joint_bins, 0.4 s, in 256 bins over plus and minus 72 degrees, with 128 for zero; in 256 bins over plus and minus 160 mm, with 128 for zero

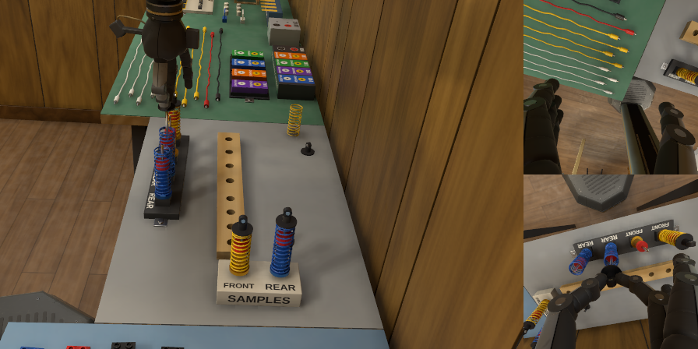R joints 118 30 -111 125 -71 16 116, 419 -112 1014, 0 0 -100, 38 93 0, 8, tips 0 -13 145, 23 85 142, 0 13 146, -23 78 145. L joints 140 49 -130 123 -74 26 -114, 445 276 1080, 0 0 -100, 0 -100 0, 126, tips 0 76 145, 23 -74 147, 0 -74 147, -23 -74 147. Torso joints 750. Base. Camera 312 -1001 1451, 27 79 -55, 96 -27 8

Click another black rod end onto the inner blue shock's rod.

121 127 125 128 130 120 128 0 128 128 128 128 128 128 128 128 128 128 128 128 128 128 128 128 128 128 128 255 128 128 128 128 128 128 128 128 128 128 128 128 128 128 128 128
